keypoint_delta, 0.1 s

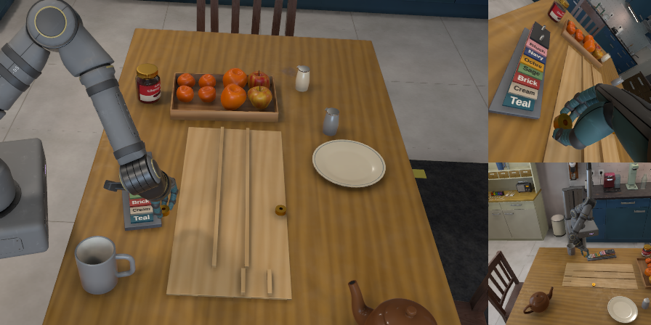R -128 944 954, 1 100 -1, 37 0 93, 20, tips 14 22 104, 20 54 106, 5 54 105. Base. Camera 1027, 3 64 77, 100 -5 0

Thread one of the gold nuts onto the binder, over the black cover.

R473496569512501512486501488t501513496i499492498m500494498 B500500500
